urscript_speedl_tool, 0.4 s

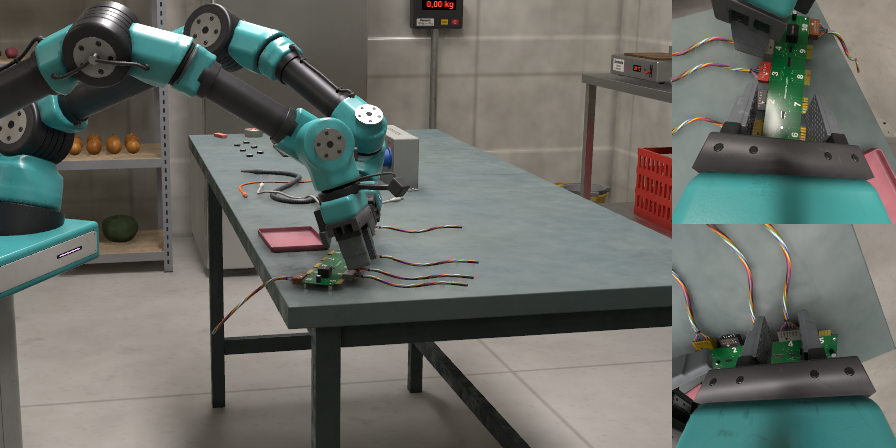R 42 445 1729, 31 95 -8, -25 0 -97, 34. L 18 436 1842, -15 55 -82, -96 12 25, 60. Camera 487, 0 22 98, 100 -1 0

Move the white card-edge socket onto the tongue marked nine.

speedl(in_tool([-0.023, 0.002, 0.036, -0.01, 0.00, 0.01]), a=5) # right
rq_move(162) # right
speedl(in_tool([-0.046, 0.011, 0.026, 0.00, 0.00, 0.00]), a=5) # left
rq_move(93) # left
